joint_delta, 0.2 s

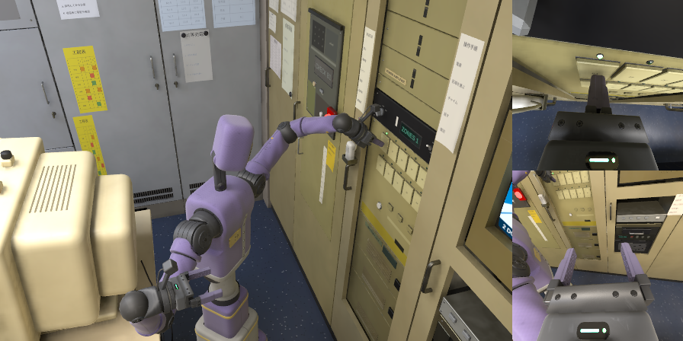R joints 16 59 62 97 -49 102 -26, 230 -333 1323, 55 83 -7, 83 -55 2, 68. L joints -5 115 27 84 -107 71 51, 387 474 1344, 62 56 -55, 69 -72 4, 0. Torso joints 465. Camera 686 -863 2078, -44 72 -54, 86 51 -2

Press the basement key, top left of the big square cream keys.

R499500507497502506501500 L587443486592435537581518
